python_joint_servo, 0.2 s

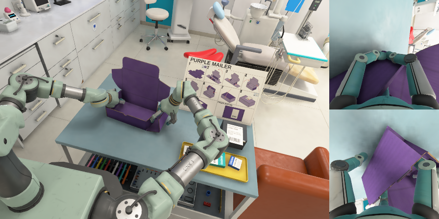R joints 85 38 -81 73 -107 93 107, 610 -197 51, 8 39 -92, 17 90 39, 84, tips 0 -50 147, 43 25 147, -43 25 147. L joints 95 18 -116 86 -156 61 97, 710 65 32, 76 -7 -65, 63 33 70, 5, tips 0 11 144, 6 1 140, -12 -7 143. Torso joints 330. Base. Camera -115 -286 809, 72 7 -69, 18 -98 9
right.servo_j([1.485, 0.665, -1.422, 1.276, -1.863, 1.617, 1.859])
right.gripper.move(0.084)
right.move_thumb(0.000, -0.050, 0.147)
right.move_index(0.043, 0.025, 0.147)
right.move_middle(-0.043, 0.025, 0.147)
left.servo_j([1.660, 0.315, -2.020, 1.502, -2.721, 1.068, 1.693])
left.gripper.move(0.005)
left.move_thumb(0.000, 0.011, 0.144)
left.move_index(0.006, 0.001, 0.140)
left.move_middle(-0.012, -0.007, 0.143)
torso.move(0.330)
base.move(0.000, 0.000, 0.000)

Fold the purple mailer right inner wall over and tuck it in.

right.servo_j([1.471, 0.645, -1.422, 1.264, -1.869, 1.601, 1.871])
left.servo_j([1.601, 0.323, -2.028, 1.510, -2.864, 1.075, 1.788])
left.gripper.move(0.012)
left.move_thumb(0.000, -0.010, 0.131)
left.move_index(-0.015, 0.009, 0.125)
left.move_middle(0.014, 0.008, 0.124)
